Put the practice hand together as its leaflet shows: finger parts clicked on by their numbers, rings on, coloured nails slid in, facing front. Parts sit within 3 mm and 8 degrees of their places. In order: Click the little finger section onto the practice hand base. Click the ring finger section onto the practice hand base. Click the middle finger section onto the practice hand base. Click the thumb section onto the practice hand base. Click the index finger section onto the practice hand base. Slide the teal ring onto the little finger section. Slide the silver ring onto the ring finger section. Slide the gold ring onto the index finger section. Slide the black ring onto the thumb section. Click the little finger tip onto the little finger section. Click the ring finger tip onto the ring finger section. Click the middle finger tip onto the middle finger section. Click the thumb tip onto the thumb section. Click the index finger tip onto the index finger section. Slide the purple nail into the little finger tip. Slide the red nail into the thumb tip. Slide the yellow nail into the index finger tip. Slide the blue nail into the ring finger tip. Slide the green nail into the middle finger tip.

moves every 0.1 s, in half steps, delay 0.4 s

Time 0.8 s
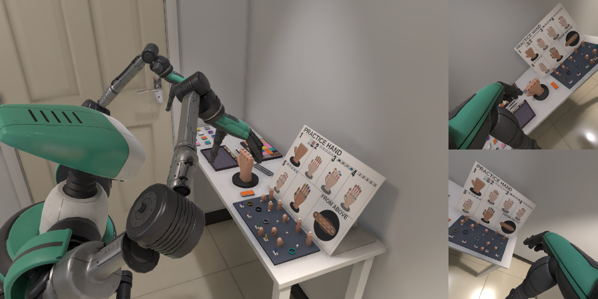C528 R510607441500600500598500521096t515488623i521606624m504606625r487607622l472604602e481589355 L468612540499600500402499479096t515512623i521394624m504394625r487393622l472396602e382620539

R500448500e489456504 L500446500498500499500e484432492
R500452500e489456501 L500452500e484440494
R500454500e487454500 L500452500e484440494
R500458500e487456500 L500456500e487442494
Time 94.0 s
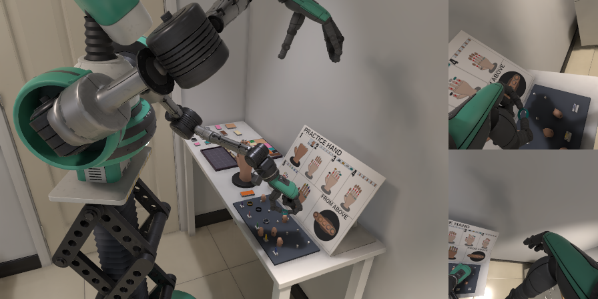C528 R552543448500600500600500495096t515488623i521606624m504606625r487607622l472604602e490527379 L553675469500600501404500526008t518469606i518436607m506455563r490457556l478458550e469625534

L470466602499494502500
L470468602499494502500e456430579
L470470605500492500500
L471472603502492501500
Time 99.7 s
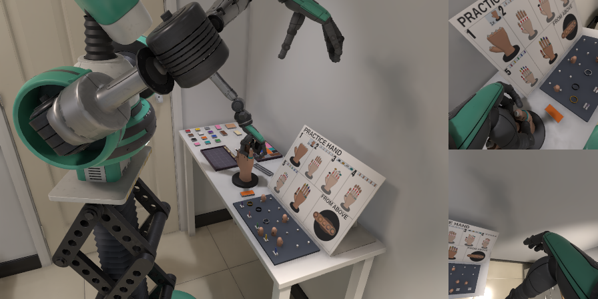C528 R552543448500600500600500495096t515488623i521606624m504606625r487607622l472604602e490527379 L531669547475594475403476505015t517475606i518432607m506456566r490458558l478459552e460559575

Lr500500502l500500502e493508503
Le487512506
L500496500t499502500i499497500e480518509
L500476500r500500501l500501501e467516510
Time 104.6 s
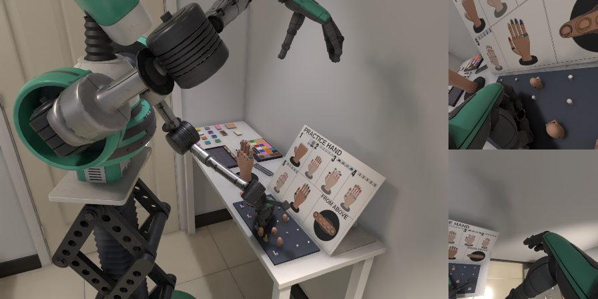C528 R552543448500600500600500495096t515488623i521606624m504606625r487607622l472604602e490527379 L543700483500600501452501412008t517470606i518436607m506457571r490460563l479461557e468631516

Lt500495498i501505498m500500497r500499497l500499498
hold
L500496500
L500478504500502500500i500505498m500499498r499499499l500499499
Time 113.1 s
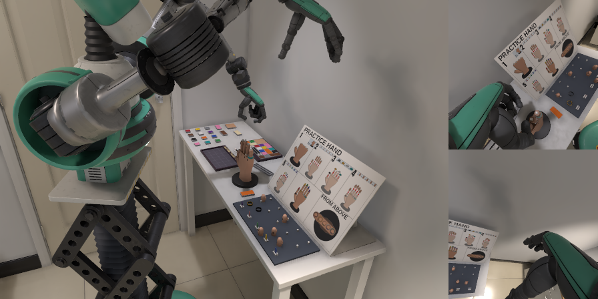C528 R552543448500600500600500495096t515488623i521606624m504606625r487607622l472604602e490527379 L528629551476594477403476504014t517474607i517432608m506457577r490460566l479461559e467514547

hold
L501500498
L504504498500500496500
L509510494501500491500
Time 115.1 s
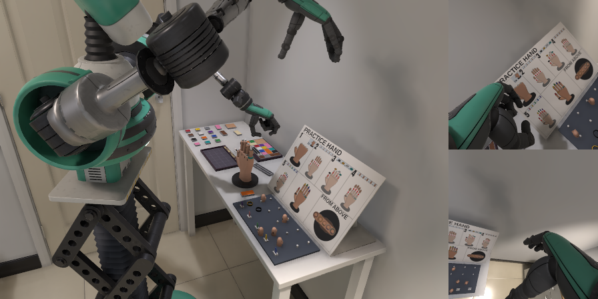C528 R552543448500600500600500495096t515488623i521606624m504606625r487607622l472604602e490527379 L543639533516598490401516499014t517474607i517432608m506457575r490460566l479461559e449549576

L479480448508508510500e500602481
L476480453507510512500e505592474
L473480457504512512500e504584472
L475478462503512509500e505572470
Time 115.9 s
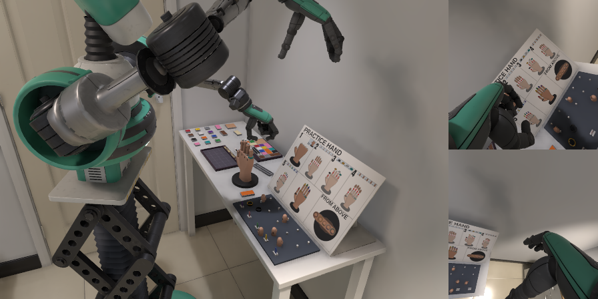C528 R552543448500600500600500495096t515488623i521606624m504606625r487607622l472604602e490527379 L537633512506600499400506508014t517474607i517432608m506457575r490460566l479461559e446592574

L493494493501504503500e504514491
hold
hold
L500500500
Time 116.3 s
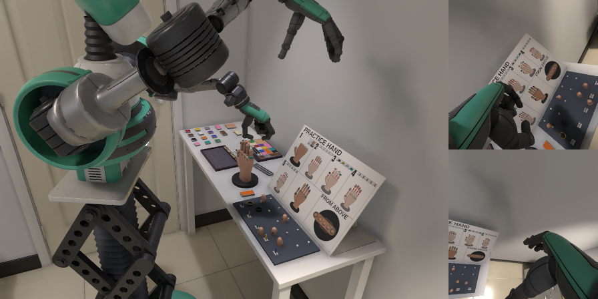C528 R552543448500600500600500495096t515488623i521606624m504606625r487607622l472604602e490527379 L533630507501600500401501515014t517474607i517432608m506457575r490460566l479461559e447602569

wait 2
L499510502500492500500t499503500i499497500
L499528502500478500500
L496552502500460500500
L497572505500446500500
L497586505500438500500
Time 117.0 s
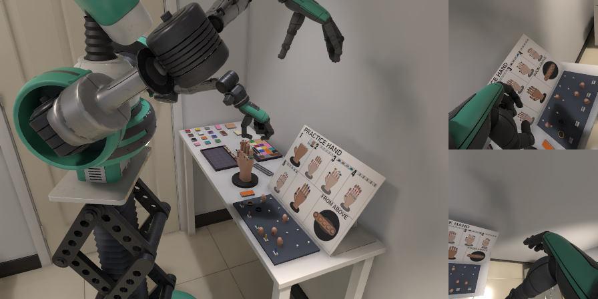C528 R552543448500600500600500495096t515488623i521606624m504606625r487607622l472604602e490527379 L532629507501600500401501516014t517474607i517432608m506457575r490460566l479461559e448604567

L497594505500436500500
L497598505502436501500
L496600507502436501500
L496602507501438498500
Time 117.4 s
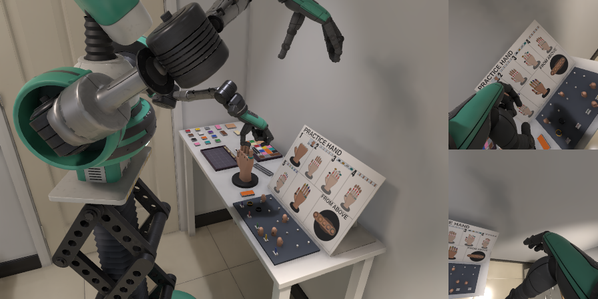C528 R552543448500600500600500495096t515488623i521606624m504606625r487607622l472604602e490527379 L532638507500600500400500492018t517477607i517429608m506457575r490460566l479461559e447610564

L496604507501442498500
L497606505500446500500e501540439
L497608505502450501500e505534441
L498604503502460501500e505526448
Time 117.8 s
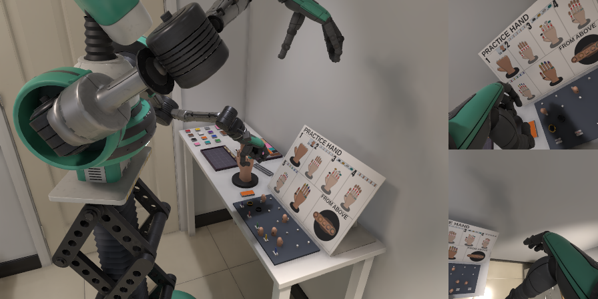C528 R552543448500600500600500495096t515488623i521606624m504606625r487607622l472604602e490527379 L531657508500600500413500450019t517477607i517429608m506457575r490460566l479461559e445622552

L498594503500470500500
L499576502501480498500
L499558502501490498500
L499534502500496500500
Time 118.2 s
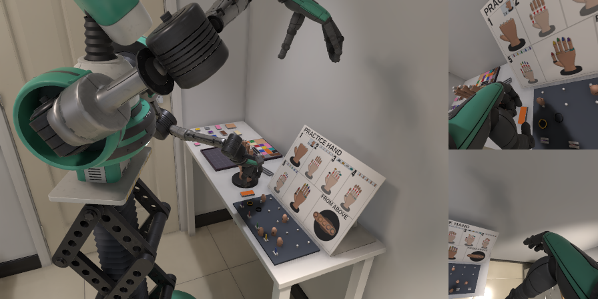C528 R552543448500600500600500495096t515488623i521606624m504606625r487607622l472604602e490527379 L530679509500600500438500421019t517477607i517429608m506457575r490460566l479461559e444630540

L499516502
hold
hold
L500500500
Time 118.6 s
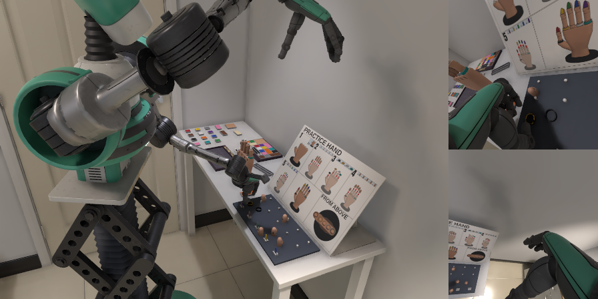C528 R552543448500600500600500495096t515488623i521606624m504606625r487607622l472604602e490527379 L530695510500600501451501413019t517477607i517429608m506457575r490460566l479461559e445634532

L498508499
L498518496499498497500
L498522496
L499520497
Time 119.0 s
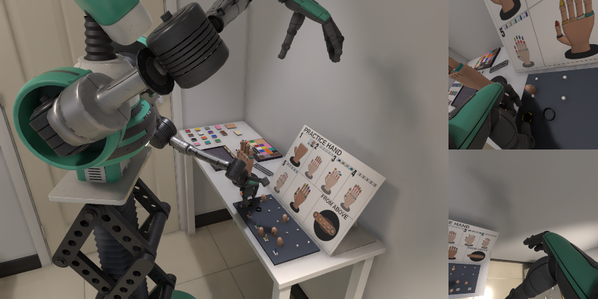C528 R552543448500600500600500495096t515488623i521606624m504606625r487607622l472604602e490527379 L530697510500600500451500413019t517477607i517429608m506457575r490460566l479461559e445634532

L500512500
L500508500
hold
Lt501500500
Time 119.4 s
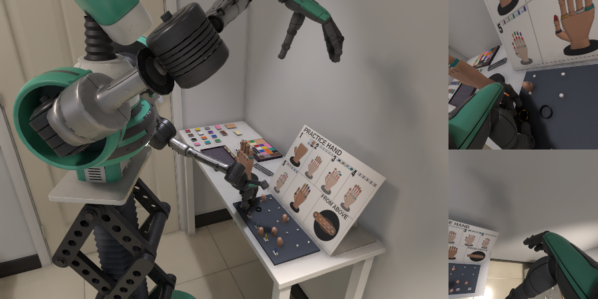C528 R552543448500600500600500495096t515488623i521606624m504606625r487607622l472604602e490527379 L530700509501600500452500412019t517477607i517429608m506457575r490460566l479461559e445634531

Lt501495500i500505500
Lt501489501i501511501
hold
Lt501491500i500504500
Lt501501499i500500499m500499499r500500499
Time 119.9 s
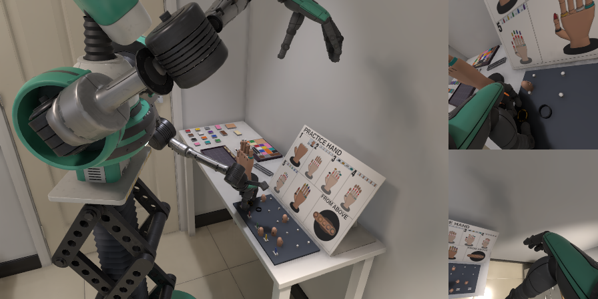C528 R551543448500600500600500495096t515488623i521606624m504606625r487607622l472604602e490527379 L530701509501600500452501412018t516477606i517429607m506457575r490460566l479461559e445634531

Lt501499498i501502498m501500497r500500497l501500497
L499504502t501500498
L500496500t501498499i501504499m500500497r500500497
L498488499t500497500m500500497r500500497l501499497
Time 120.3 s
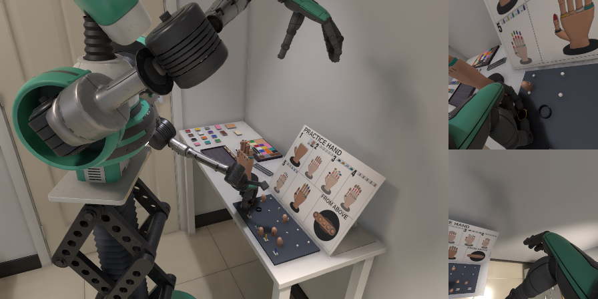C528 R551543448500600500600500495096t515488623i521606624m504606625r487607622l472604602e490527379 L530700509501600500452501412008t516470607i518436608m506457574r490460566l479461559e445634531

L500480500m500500497
L500480500t500497499i500505499m500500497r500500497
Lt500496499m500500497r500500497l500500498
Lm500500497l500500498
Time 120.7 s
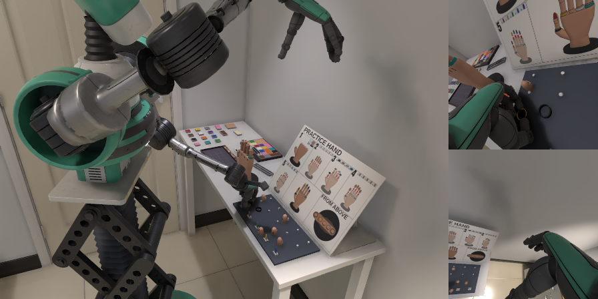C528 R552543448500600500600500495096t515488623i521606624m504606625r487607622l472604602e490527379 L530701509501600500452500412008t518470605i518437607m506457571r490460563l479461557e445634531

hold
Lm500500497r500499498l500499498
L500496500
L498478499
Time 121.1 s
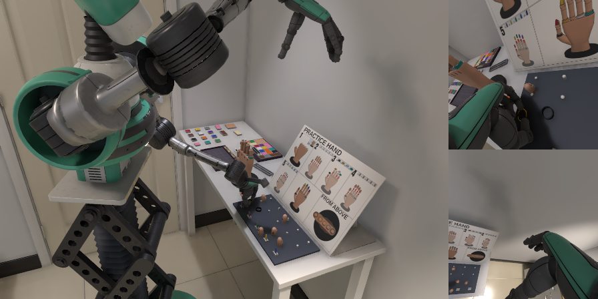C528 R552543448500600500600500495096t515488623i521606624m504606625r487607622l472604602e490527379 L530698509501600500452501412008t517470606i518437608m506457567r490460559l479460554e444634531

L498458499m500499499r499499499l500499499
L500430504500502500500e502490523
L500410512502506501500e504486534
L499398528502510501500t500496498m500499499r500498499e499480545
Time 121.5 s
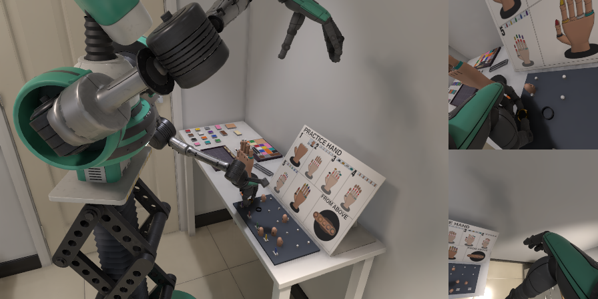C528 R552543448500600500600500495096t515488623i521606624m504606625r487607622l472604602e490527379 L530697509501600500452501412008t517470607i518437608m506457564r491459557l479459552e444634531

L496400540499514502500e491474554
L494404558499520502500
L491412568502524501500
L491422580502526501500
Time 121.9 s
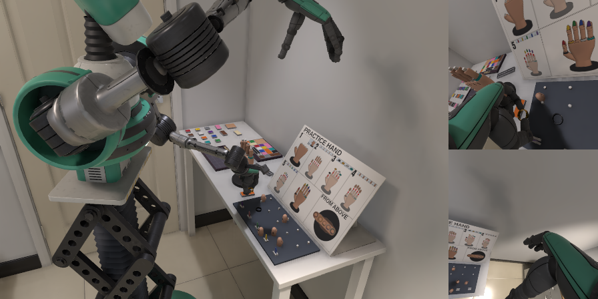C528 R552543448500600500600500495096t515488623i521606624m504606625r487607622l472604602e490527379 L529682511501600501450501413008t517470607i518437608m506456563r490459556l478458551e444632535

L491430584500528500500
L491438592500532500500
L488446595502534501500
L491458599502536501500
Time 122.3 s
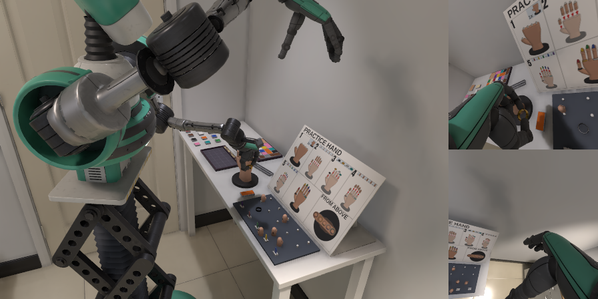C528 R552543448500600500600500495096t515488623i521606624m504606625r487607622l472604602e490527379 L528664523501600501439501421008t517470607i518437608m506455562r490457556l478458551e441626548

L491470599500536500500
L492490597500532500500
L491506587500528500500e451472506
L493522562503518499500
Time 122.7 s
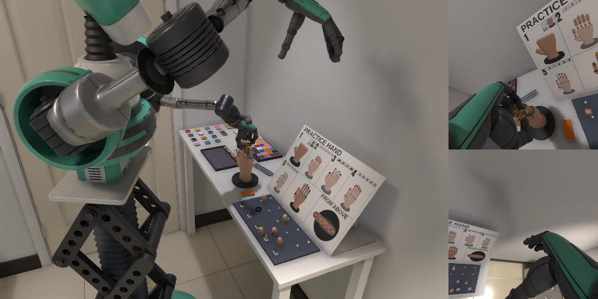C528 R552543448500600500600500495096t515488623i521606624m504606625r487607622l472604602e490527379 L526653542500600501423500437008t517470607i518437608m506455562r490457556l478458551e431612563

L497528534503510499500
L499522513
hold
L500500500
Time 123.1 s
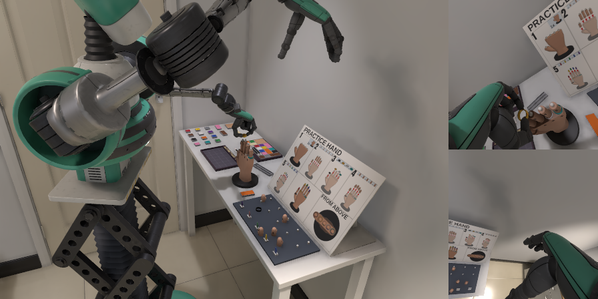C528 R552543448500600500600500495096t515488623i521606624m504606625r487607622l472604602e490527379 L524652560500600500411500455008t517470607i518437608m506455562r490457556l478458551e420602567

hold
hold
hold
L498506499
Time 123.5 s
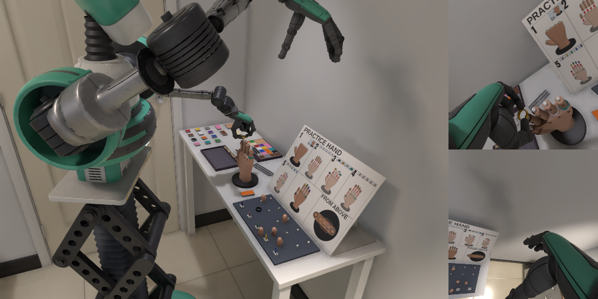C528 R552543448500600500600500495096t515488623i521606624m504606625r487607622l472604602e490527379 L524655563500600501410500457008t517470607i518437608m506455562r490457556l478458551e418602567

L496514495
L495514497
L498510499
hold
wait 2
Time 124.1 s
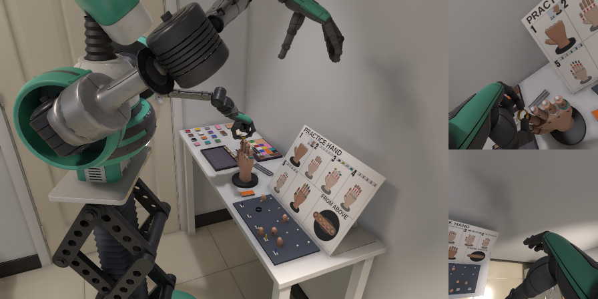C528 R552543448500600500600500495096t515488623i521606624m504606625r487607622l472604602e490527379 L523657563500600501410500457008t517470607i518437608m506455562r490457556l478458551e417602567

L500504500491502496500
L499510502481502492500
L498514503470500488500
L498512503463500483500
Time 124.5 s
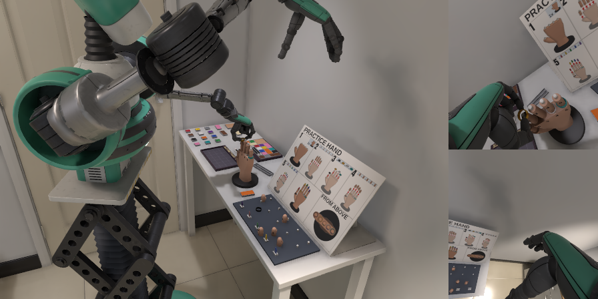C528 R552543448500600500600500495096t515488623i521606624m504606625r487607622l472604602e490527379 L523658563500600501410500457008t517470607i518437608m506455562r490457556l478458551e417603567

L498512503460500481500
L498510503464500482500e479500491
L499514502476500489500e489498498
L499520502e498502499
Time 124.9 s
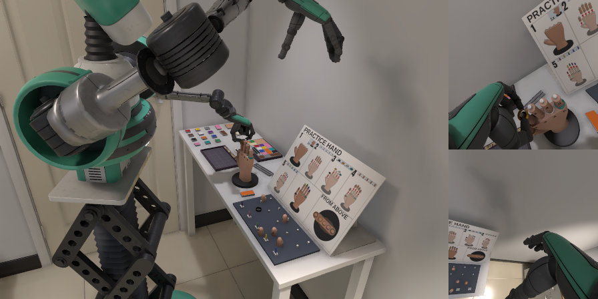C528 R552543448500600500600500495096t515488623i521606624m504606625r487607622l472604602e490527379 L523660562504599490409499458008t517470607i518437608m506455562r490457556l478458551e415604565

L500524500e502506497
L500524500500498500500e502506497
L500524500
L499524502
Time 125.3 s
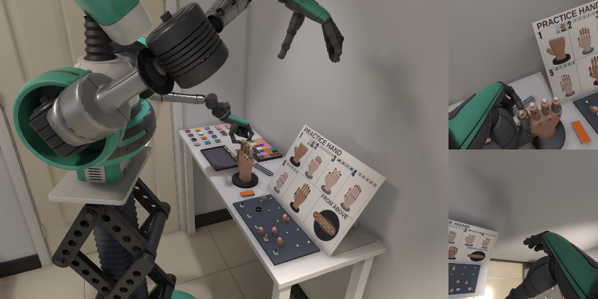C528 R552543448500600500600500495096t515488623i521606624m504606625r487607622l472604602e490527379 L523661562515594468409500458008t517470607i518437608m506455562r490457556l478458551e410604563

L501514503
hold
L500500500
hold
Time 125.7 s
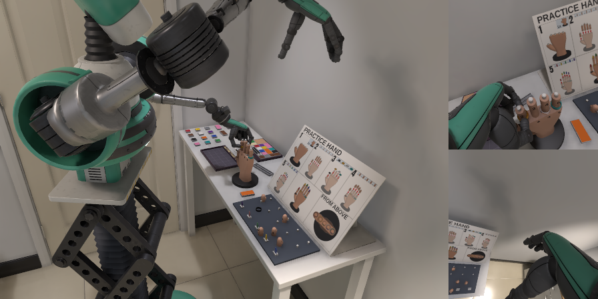C528 R552543448500600500600500495096t515488623i521606624m504606625r487607622l472604602e490527379 L523667562515593466410499457008t517470607i518437608m506455562r490457556l478458551e411605563

hold
Lt500498499i501503499
Lt500499500i500501500
Lt500501500i500499500
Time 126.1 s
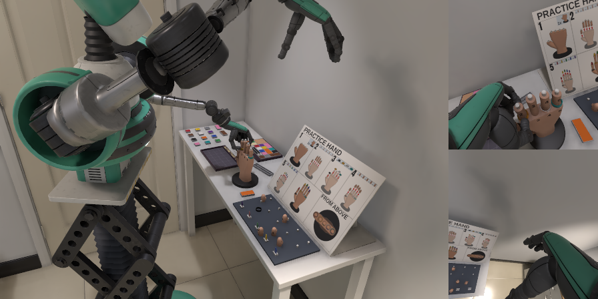C528 R552543448500600500600500495096t515488623i521606624m504606625r487607622l472604602e490527379 L523669562515593466410499457008t517470607i518437608m506455562r490457556l478458551e412606562

Lt500502500i500498500
Lt500503501i500497500
Lt500504501i500497500
Lt499503500i499497500m500501502r500501501l500501501
Lm500501506r500501502l501503503
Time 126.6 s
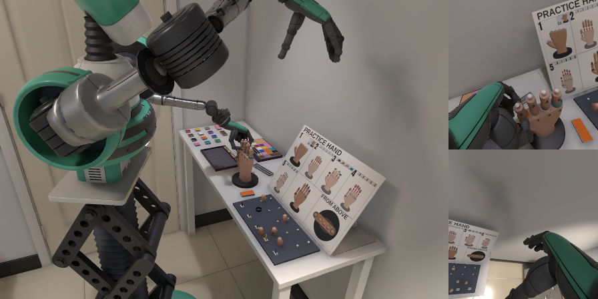C528 R552543448500600500600500495096t515488623i521606624m504606625r487607622l472604602e490527379 L523669562515593466410499457010t518471607i518436608m506455562r490457556l478458551e411606562

Lt500500499r500502506l500501504
Lm500500506r500501504l500501503
Lm500500506l500499504
Lm500500505r500502503l501501504
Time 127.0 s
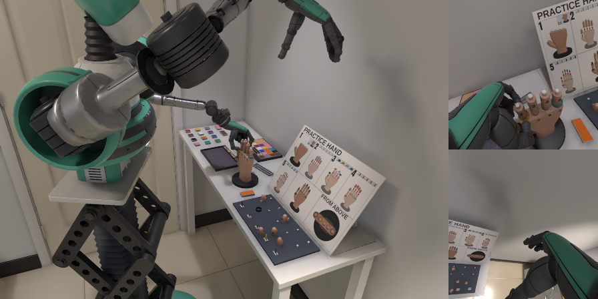C528 R552543448500600500600500495096t515488623i521606624m504606625r487607622l472604602e490527379 L523669562515593466410499457015t517474607i517433608m506456563r490458556l478459551e411606562

Lm500500504r500502503
Lr500501503l501501503
Lr500500502l500500502
L500496500t500502500i500497500
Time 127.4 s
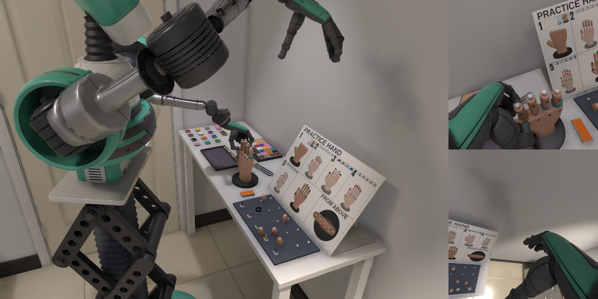C528 R552543448500600500600500495096t515488623i521606624m504606625r487607622l472604602e490527379 L523669562515593466410499457015t517474607i517432608m506456570r490459561l478460555e411606562

L500478500r500499502
L499454497
L499424494
L503408485502502501500
L511432450508504503500
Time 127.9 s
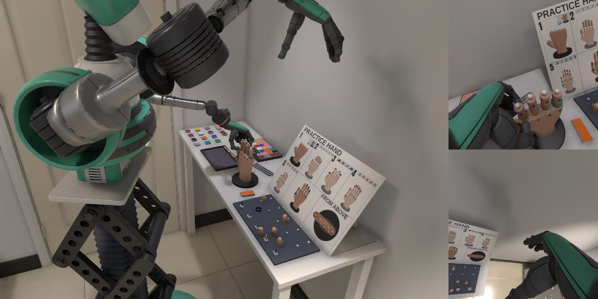C528 R552543448500600500600500495096t515488623i521606624m504606625r487607622l472604602e490527379 L523669562515593466410499457015t517474607i517432608m506456574r490461565l479461559e411606562

L520470410515504507500
L526506386518504509500
L527522384518504509500
L525534388519502508500
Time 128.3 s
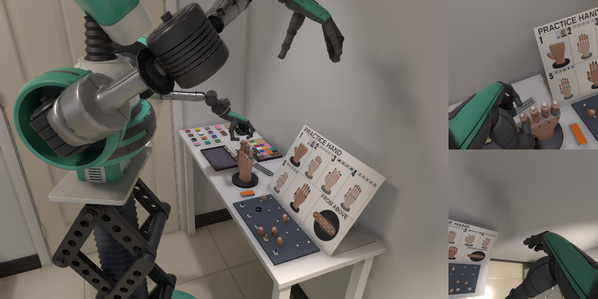C528 R552543448500600500600500495096t515488623i521606624m504606625r487607622l472604602e490527379 L524655561515593467410499457018t517476607i517429608m506456574r490460566l479461560e410603563

L523542391517502506500
L523550395517502506500
L520556399516504508500
L521564402515504507500
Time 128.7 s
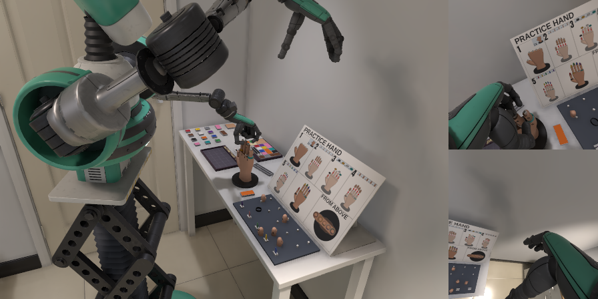C528 R552543448500600500600500495096t515488623i521606624m504606625r487607622l472604602e490527379 L528654542509597477408499460018t517476607i517429608m506456574r490460566l479461560e418605565

L520572406513504506500
L518584417513502506500
L515592429511502505500
L510598452508502503500
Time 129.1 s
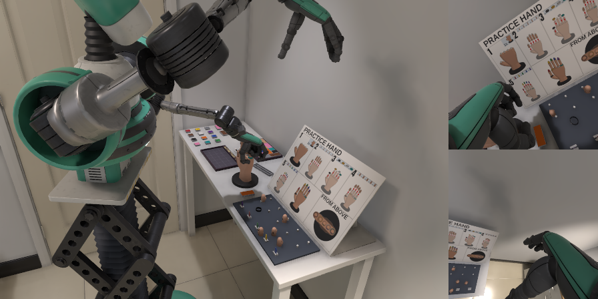C528 R552543448500600500600500495096t515488623i521606624m504606625r487607622l472604602e490527379 L533663521504599489408500461018t517476607i517429608m506456574r490460566l479461560e434615560

L503596473
L500580493
L498558499
L499532502
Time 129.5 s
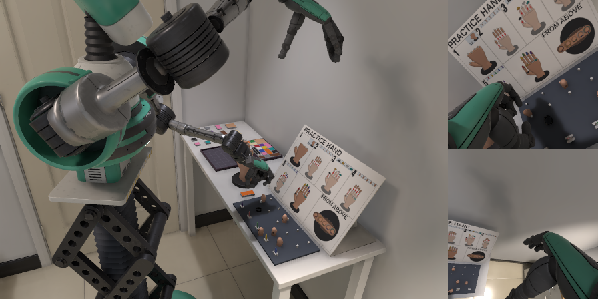C528 R552543448500600500600500495096t515488623i521606624m504606625r487607622l472604602e490527379 L537679504500600498407499463018t517476607i517429608m506456574r490460566l479461560e443627545

hold
hold
hold
hold
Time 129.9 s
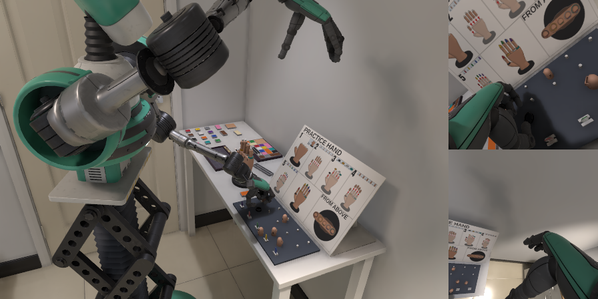C528 R552543448500600500600500495096t515488623i521606624m504606625r487607622l472604602e490527379 L537695500499600500407499464018t517476607i517429608m506456574r490460566l479461560e444631538

hold
L501498503
hold
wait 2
L499510502502500501500e504498500
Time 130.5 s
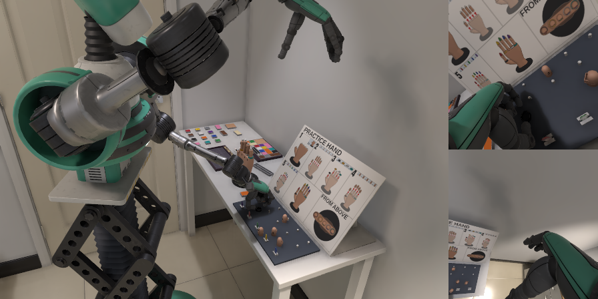C528 R552543448500600500600500495096t515488623i521606624m504606625r487607622l472604602e490527379 L537697500500600500407499464018t517476607i517429608m506456574r490460566l479461560e443631538

L499520502502498501500e507500497
L501522503
L502516501
L500512500
L498508499
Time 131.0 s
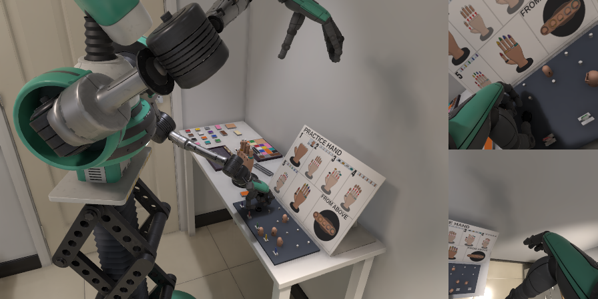C528 R552543448500600500600500495096t515488623i521606624m504606625r487607622l472604602e490527379 L537697500499600500407499464018t517476607i517429608m506456574r490460566l479461560e444631538

hold
L498506499
Lt500497500i500502501
Lt500491500i500508501
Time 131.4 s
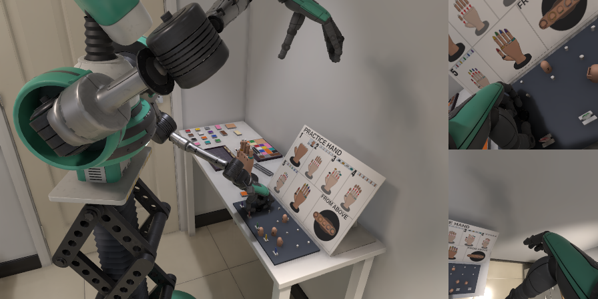C528 R552543448500600500600500495096t515488623i521606624m504606625r487607622l472604602e490527379 L537701501499600500407500463018t517476607i517430607m506456574r490460566l479461560e444631538

Li500507501
Lt500498499i500502499m500500499r500500499l500500499
Lt500498498i500503498m500500497r500500497l501500497
hold
Lm500500497r500500497
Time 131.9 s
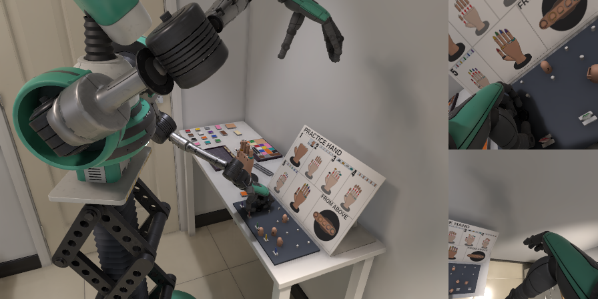C528 R551543448500600500600500495096t515488623i521606624m504606625r487607622l472604602e490527379 L538701501500600500407500463017t517475606i517430607m506456574r490460566l479461560e444632537

L497498498i501503500m500500497r500500497l501500497
L497492498t501498500m500500497
L498482499i501504500m500500497r500500497
L500478500t501497499m500500497r500500497l500500498
